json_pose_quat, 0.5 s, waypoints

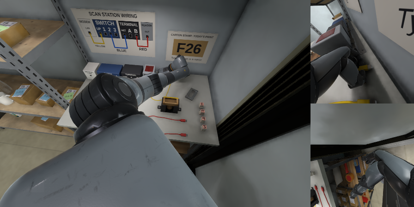R 226 -170 20, 23 94 -26, 33 -32 -89, 96, tips 17 -13 122, 29 106 123, 6 107 125, -18 107 121. L 537 607 -3, 17 16 -97, 77 -64 3, 3, tips 17 -31 106, 25 -57 108, 6 -44 73, -13 -41 65. Base. Head 56 56. Camera 90 59 655, 31 47 -83, 83 -56 0
{"right": {"position": [0.226, -0.170, 0.020], "rotation": [0.578, -0.791, -0.066, -0.191], "gripper": 0.096, "thumb": [0.017, -0.013, 0.122], "index": [0.029, 0.106, 0.123], "middle": [0.006, 0.107, 0.125], "ring": [-0.018, 0.107, 0.121]}, "left": {"position": [0.537, 0.607, -0.003], "rotation": [0.035, -0.899, -0.422, -0.113], "gripper": 0.003, "thumb": [0.017, -0.031, 0.106], "index": [0.025, -0.057, 0.108], "middle": [0.006, -0.044, 0.073], "ring": [-0.013, -0.041, 0.065]}, "base": [0.000, 0.000, 0.000], "head": [0.979, 0.972]}

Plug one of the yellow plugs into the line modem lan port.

{"right": {"position": [0.226, -0.169, 0.020]}, "left": {"position": [0.536, 0.607, -0.004], "rotation": [0.034, -0.899, -0.423, -0.111], "gripper": 0.000, "thumb": [0.019, -0.044, 0.101], "index": [0.024, -0.044, 0.101], "middle": [0.006, -0.044, 0.067], "ring": [-0.013, -0.041, 0.059]}, "head": [0.978, 0.971]}
